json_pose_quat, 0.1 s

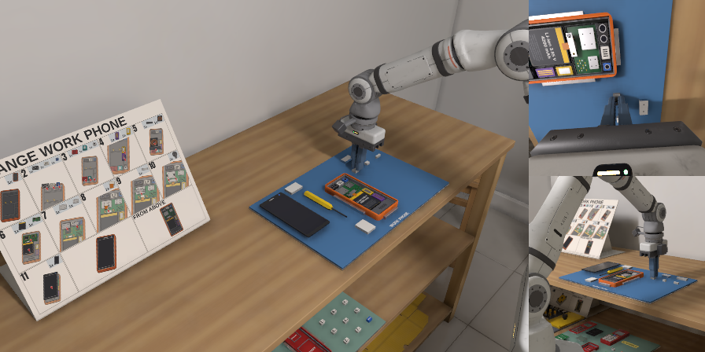R 618 -147 30, 0 0 -100, 95 -30 0, 4. Camera 306 948 775, 39 -72 -58, -88 -47 0
{"arm": {"position": [0.618, -0.147, 0.030], "rotation": [0.001, 0.806, 0.592, -0.001], "gripper": 0.004}}

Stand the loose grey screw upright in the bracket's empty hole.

{"arm": {"position": [0.618, -0.148, 0.031], "rotation": [-0.003, 0.806, 0.592, 0.000], "gripper": 0.005}}
